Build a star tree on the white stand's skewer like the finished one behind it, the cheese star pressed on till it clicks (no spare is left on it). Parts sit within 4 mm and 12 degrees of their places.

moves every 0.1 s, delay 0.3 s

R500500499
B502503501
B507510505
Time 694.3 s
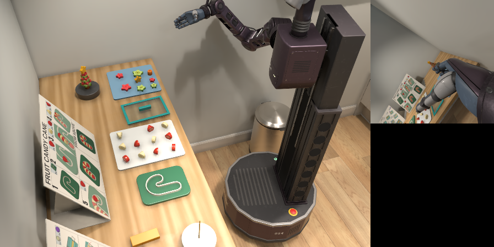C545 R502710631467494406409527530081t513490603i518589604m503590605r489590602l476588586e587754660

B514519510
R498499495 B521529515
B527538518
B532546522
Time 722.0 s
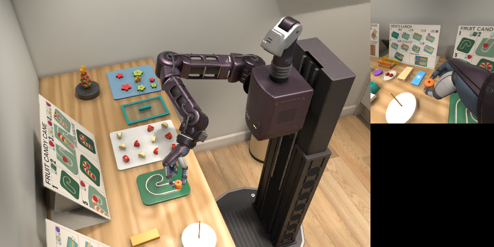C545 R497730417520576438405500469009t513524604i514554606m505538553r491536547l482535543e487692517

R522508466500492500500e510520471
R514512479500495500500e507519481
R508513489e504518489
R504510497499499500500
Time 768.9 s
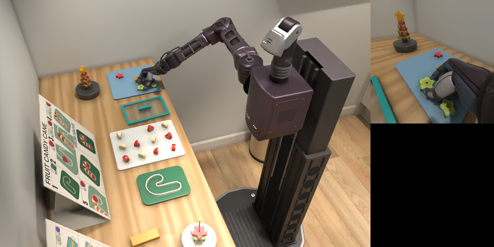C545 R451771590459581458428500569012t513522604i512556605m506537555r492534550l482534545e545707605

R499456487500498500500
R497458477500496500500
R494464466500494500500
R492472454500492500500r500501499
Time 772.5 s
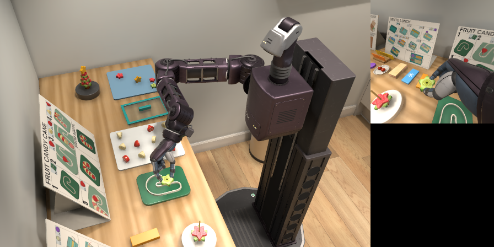C545 R488732423523581446408500461012t513522604i512556605m506538553r492536547l482535543e485704522

R532506461500491501500
R526511469499493500500e512504470
R517513480499495500500
R509513490
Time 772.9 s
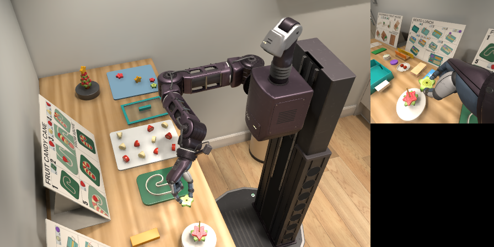C545 R503733405531581450415500448012t513522604i512556605m506538553r492536547l482535543e489705504

R503509497
R501505500
hold
hold
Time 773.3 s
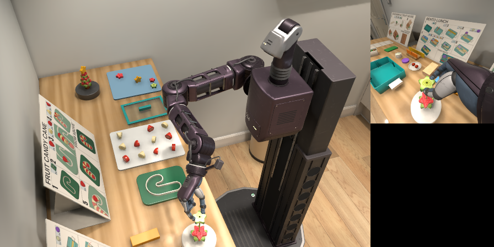C545 R511738396534581452419500441012t513522604i512556605m506538553r492536547l482535543e493707495

hold
hold
R501500501
R501500502
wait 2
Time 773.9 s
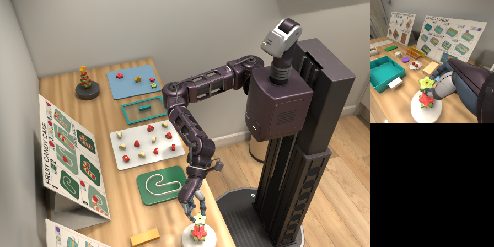C545 R511739396534581452419500442012t513522604i512556605m506538553r492536547l482535543e493708495

hold
R501500500
R501501500
R501504500
R501506500
R501508500
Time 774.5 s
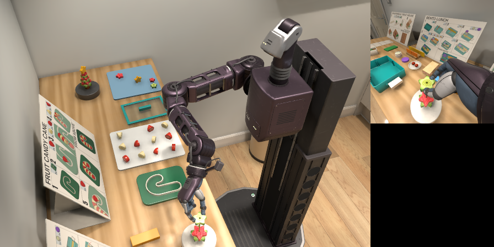C545 R511739396534581452419500442012t513522604i512556605m506538553r492536547l482535543e493708495

R501511500
R501518500
R501524500
R501527500
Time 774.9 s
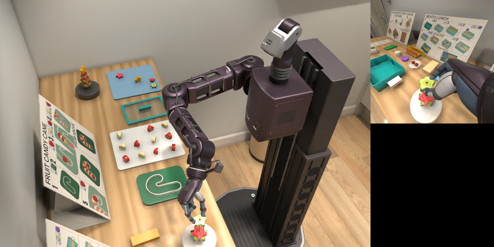C545 R511742396534581452419500442012t513522604i512556605m506538553r492536547l482535543e493710495

R501526500
R501520500
R501512500
R501506500
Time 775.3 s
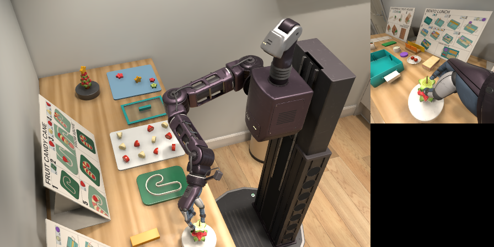C545 R511752396534581452419500441012t513522604i512556605m506538553r492536547l482535543e494716496

hold
R501500500501500500500
hold
hold
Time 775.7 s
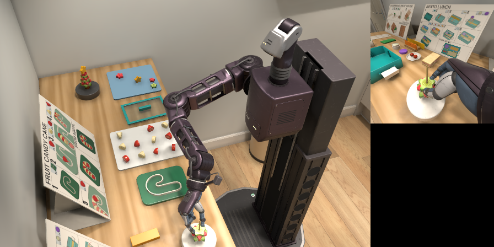C545 R511756396534581452419499441012t513522604i512556605m506538553r492536547l482535543e494720496

hold
Rt501506499i501494499
Rt501500500i500499500
Rt500498500i500502500
Rt500496500i500504500
hold
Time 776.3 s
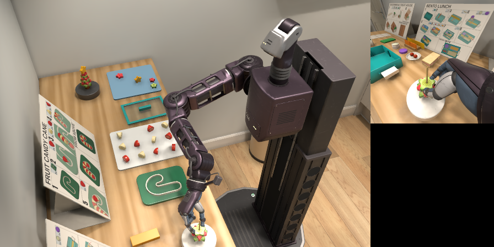C545 R511756396534581453419500441012t513522604i512556605m506538553r492536547l482535543e494720496

Ri500503500
Rm500499504r500498502l500499501
hold
R501497500t500497500i500503500m500500505r500499505l501498504
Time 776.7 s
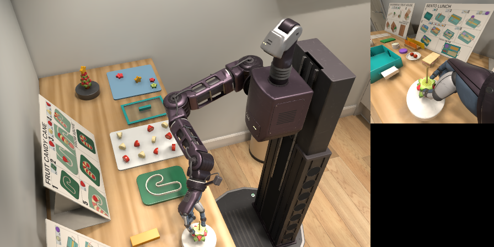C545 R511756396534581453419500441018t513518604i512560606m506538553r492536547l482535543e494720496

R501492500m499500505l500499503e499492500
R501483500r500500503l501498503e498486500
R501471500m500499503r500500502l501499502e497480500
R501462500t500501500i500498500m500500501r500500502l501499502e497477500
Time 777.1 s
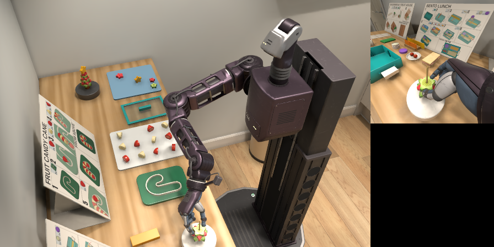C545 R511756396534581453419500441020t513517604i512562606m506537557r492534549l482534544e494720496

R501455500i500498500m500500501e498470498
R499456502500501500500r500500502l500500501e497470501
R496461507500502500500m500500501l500500501e497467506
R489473516499504499500e494470515
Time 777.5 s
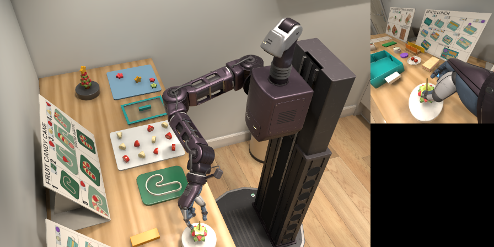C545 R511746396534581452419500442022t513515604i512564606m505536561r492534553l482532548e493713495

R482486526499507499500
R475494536499510499500l500501501
R470498543499512500500
R467500547499513500500
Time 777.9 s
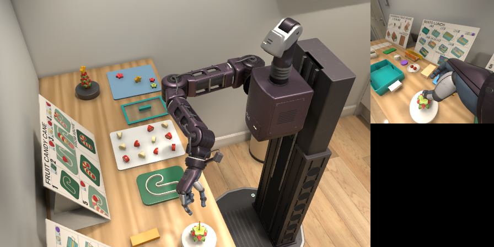C545 R509731399533581451417500444021t513516604i512562606m505536562r492534555l482532549e492700498

R466501548499513499500e491501547
R466501547499513499500e494500547
R466500547499513500500e497502546
R467501547499513500500e500503545
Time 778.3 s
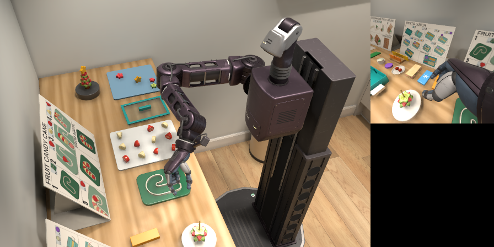C545 R497729415525580445409500458021t513516604i512562606m505536562r492534555l482533550e487700514

R466501547499513500500e503501546
R467500547499513500500
R467500546499513500500
R466499547499514500500
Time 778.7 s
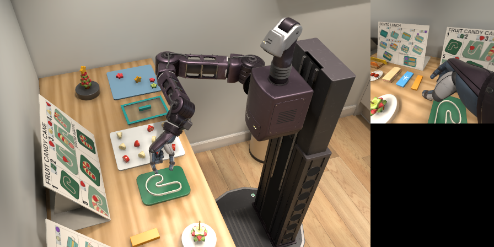C545 R482729434515578440403500475021t513516604i512562606m505536562r492534555l482533550e485701533

R467501546499513500500
R468501546499513500500e512501536
R468500546499513500500e514502535
R469501547499514500500e515504533
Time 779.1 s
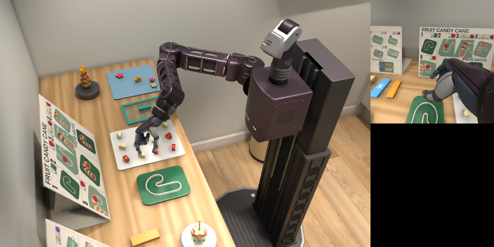C545 R468730454504577436400500494021t513516604i512562606m505536562r492534555l482533550e488702551

R471503548499514500500
R472502550499514501500
R474504550499514501500
R475505551499514501500
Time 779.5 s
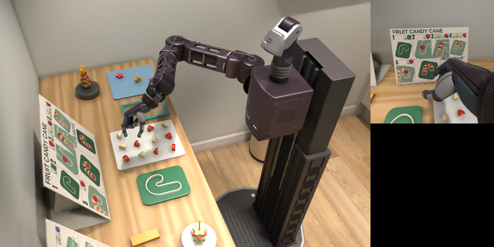C545 R454730473492576435401500512021t513516604i512562606m505536562r492534555l482533550e494704565

R477505552499514500500
R479506553499514500500e520501524
R481507553499514501500e520500522
R484509553499514501500
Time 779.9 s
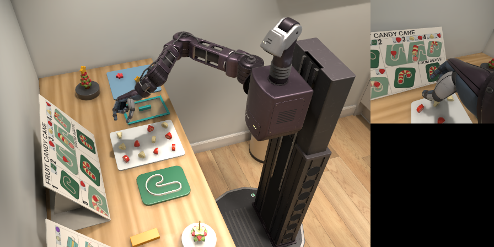C545 R442732494479574436405500531021t513516604i512562606m505536562r492534555l482533550e501706577

R486510554499514501500
R488510555499514501500
R490510555499513501500
R491511556499514501500
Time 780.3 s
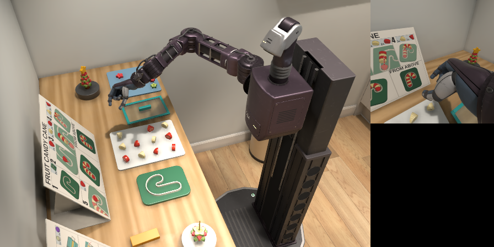C545 R434735516467573440413500549021t513516604i512562606m505536562r492534555l482533550e509707585

R493513556499514501500
R496514554499513501500
R498514555500513501500
R500514555500513502500
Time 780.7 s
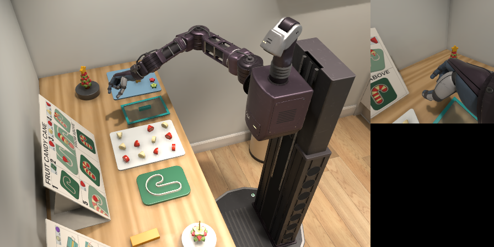C545 R429739539455572446423500564021t513516604i512562606m505536562r492534555l482533550e517708592

R502515556500513502500
R504516554499513501500
R505516554499512501500
R506517554500512501500
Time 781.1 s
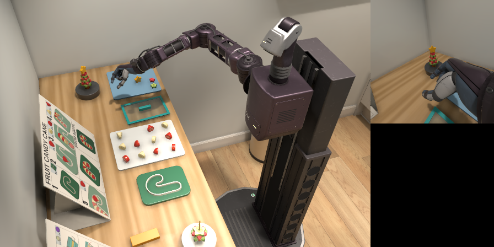C545 R427745562445570455436500577021t513516604i512562606m505536562r492534555l482533550e525709597

R507517554500512501500
R508517553500512501500
R508517552500512501500
R507516548500511501500
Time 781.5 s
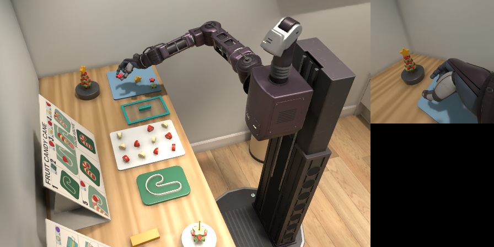C545 R428752585437569464451500587021t513516604i512562606m505536562r492534555l482533550e531708600

R506513541500509501500
R505510531500507501500
R504506520500505500500
R502503510500503500500
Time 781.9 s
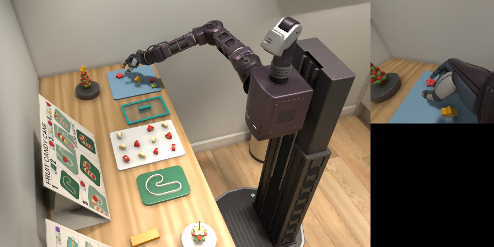C545 R431759607431568474465500594021t513516604i512562606m505536562r492534555l482533550e533708601

hold
hold
hold
hold
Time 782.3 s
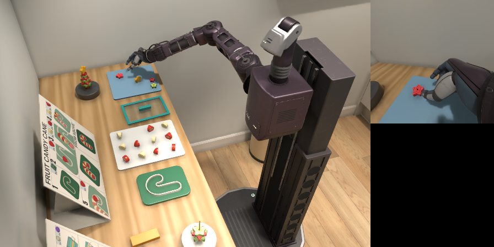C545 R433762617429567479472500596021t513516604i512562606m505536562r492534555l482533550e533709601

hold
R500499498
R500499497
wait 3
R496502498
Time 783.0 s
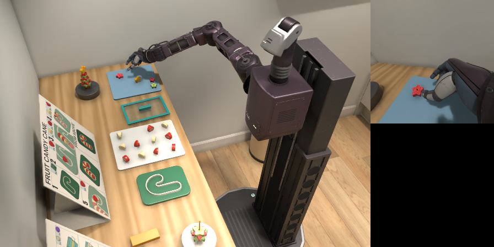C545 R432762617429567479472500596021t513516604i512562606m505536562r492534555l482533550e533709601

R492505497
R485511494500499500500
R481515493
R482517493
R488517495i500498500
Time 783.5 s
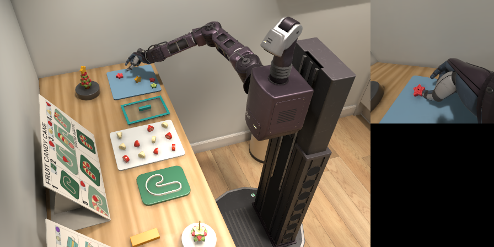C545 R431763616429567479472500596021t513516604i512562606m505536562r492534555l482533550e531710600

R494514497t500505500i501494499m500500499l500500499
R498511498t500503500i500497500m500501500l500499500
Rt500504499i500495499m500501500l501500500
R500501499t500501500i500501500m500500501
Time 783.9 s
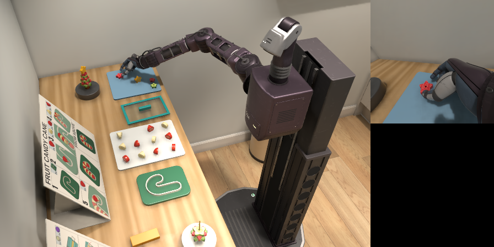C545 R424770614429567478471500596021t513516604i513562606m505536562r492534555l482533550e524715596

Ri500501500
Rt500503500i500497500
Rt500504500
Rt500504500i500496500
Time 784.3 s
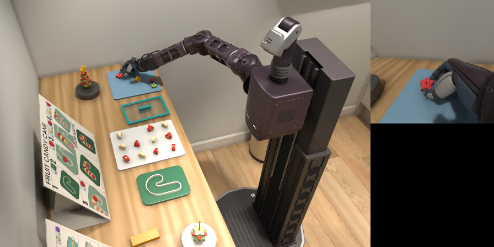C545 R423773614429567479471500596015t513520604i513558605m505537562r492534555l483533550e523717595

Rt500499500i499500500
Rt500504499i500496499m500500499
Rt500509498i501491498m500500497r500500498l500500498
Rt501511497i502489497
Rm500500497r500500497l500500498
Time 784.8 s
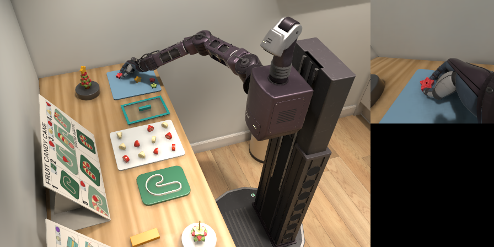C545 R423773614429567479471500596012t513522604i512556605m505537563r492534555l483533550e523717595

Rt501512497i502489497m500500497l500500498
Rr500500498
Rm500500497r500500498l500500498
Rt501511497r500500498
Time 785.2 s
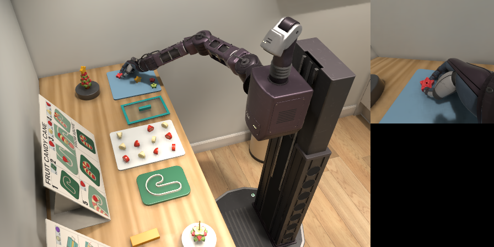C545 R423773614429567479471500596010t513524604i513555605m505537559r492534553l482533548e523717595

hold
R501499499m500500498r500500498l500501498
R501494499
R501488499500499500500
R501476498m500501498r500501499l500501499
R503467495501498500500
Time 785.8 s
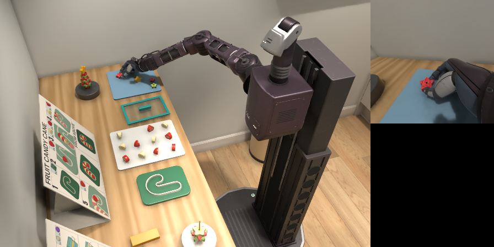C545 R423773614429567479471500596009t513524604i514555605m505537555r492534549l482534544e523717595

R506460487501496500500
R509459478500493500500
R513466467499489500500r499501499
R517474458500486500500
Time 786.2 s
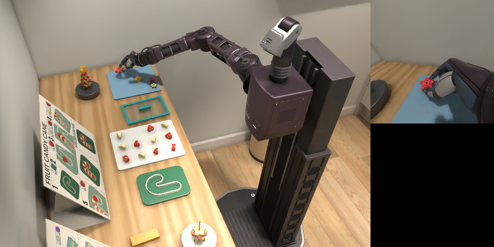C545 R424763612430567478469500595010t513524604i514555605m505538553r492534548l482535543e525713597

R520482451500484500500
R521486447500482500500
R522489445499481500500
R521490446499482500500
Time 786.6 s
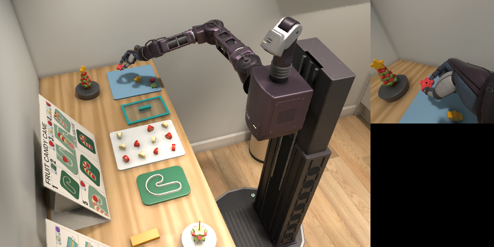C545 R429750599434567467455500589010t513524604i514555605m505538552r491535547l482535543e533707601

R521490445500482500500
R521491445500481500500
R521491445500481500500
R521491445499482500500
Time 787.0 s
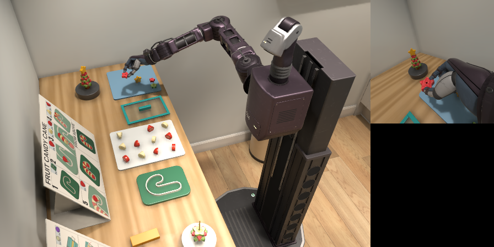C545 R438745577444567452435500576010t513524604i514555605m505538552r491535547l482535543e540704604

R521492446499482500500
R520492446500482500500
R520492445500482500500
R520493445500482499500
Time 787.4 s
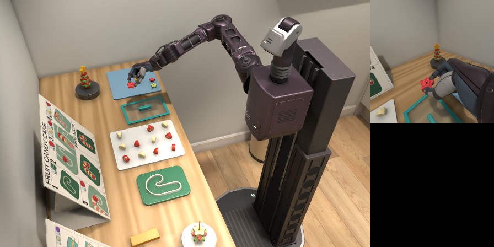C545 R447741555457567439418500558010t513524604i514555605m505538552r491535547l482535543e541703604

R521493445499481499500
R521493444499481500500
R521494444500482500500
R520495445500482500500e473508488
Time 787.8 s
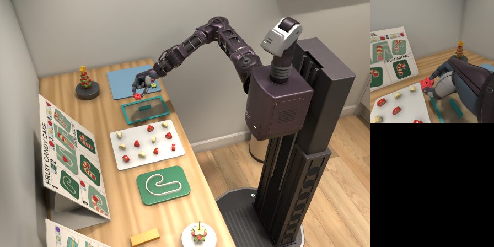C545 R456739533474567431407500536010t513524604i514555605m505538552r491535547l482535543e537704603

R520495445500482500500e470506485
R520495445500482500500t502511497r500501499
R521496444500482500500
R521496444500482500500
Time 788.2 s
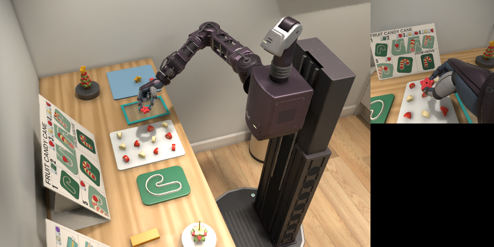C545 R464736511492567426401500511010t513524604i514555605m505538552r491535547l482535543e528708599

R521497445500482500500
R521497445500482500500
R521498444499482500500e466504461
R521498443499482500500
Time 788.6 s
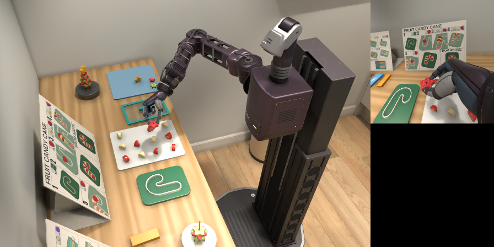C545 R473735488511567427401500486010t514524604i514555605m505538552r491536547l482535543e514711590

R521498443500482500500
R521499445500483500500
R522499444500483500500
R522500444500482500500e479497448
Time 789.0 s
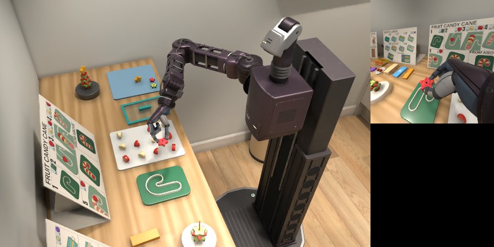C545 R482734466529567432408500461010t514524604i514555605m505538552r491536547l482535543e500713574

R521500444500482500500
R521499444500482500500
R522499443499483500500
R522499443499483500500
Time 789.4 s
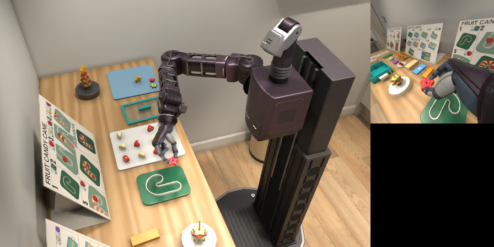C545 R491734444545567441420500439010t514524604i514555605m505538552r491536547l482535543e489714554

R522500444500483500500
R522500444500482500500
R521500446499483500500
R520501449499485501500e516504441
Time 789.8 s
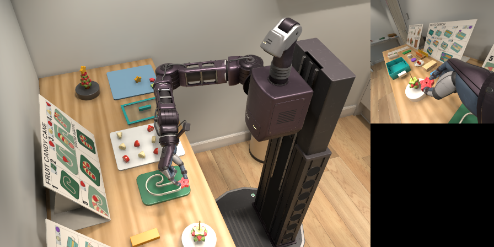C545 R500734422559567454438501422010t514524604i514555605m505538552r491536547l482535543e485713530

R516505460500488501500e516499453
R512511471500491501500e514499465
R507513484500495500500e509501481
R503512493e505504492
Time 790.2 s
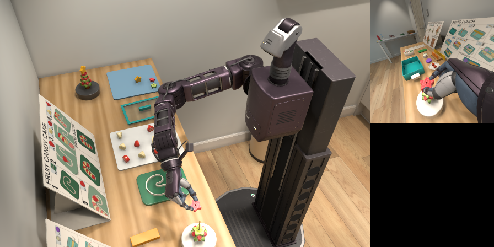C545 R508734401567567469458500409010t514524604i514555605m505538552r491536547l482535543e490715505

R501507499e501502499
hold
hold
hold
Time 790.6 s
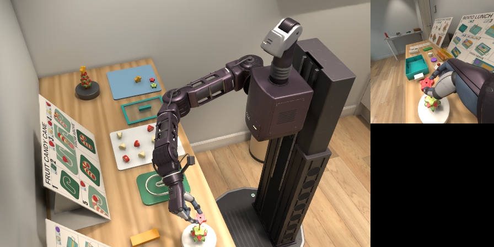C545 R510739395570567474464501407010t514524604i514555605m505538552r491536547l482535543e494716495

hold
R501500500
hold
R501501501
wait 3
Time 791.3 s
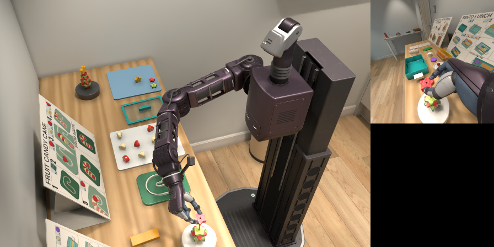C545 R510739395569567473463501407010t514524604i514555605m505538552r491536547l482535543e494716495

hold
R501501500e499496501
R501503501e499497501
R501505501e499497501
R501507500e500500500
R501509500
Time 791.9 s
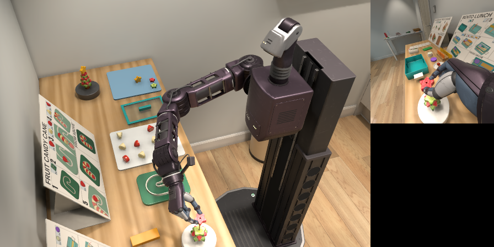C545 R510740395569567473463501407010t514524604i514555605m505538552r491536547l482535543e494716496

R501514500
R501519500
R501522500
R501521500
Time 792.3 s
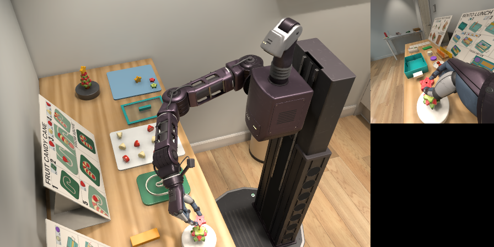C545 R510743395569567473464501407010t514524604i514555605m505538552r491536547l482535543e493716496

R501517500
R501511500
R501505500
hold
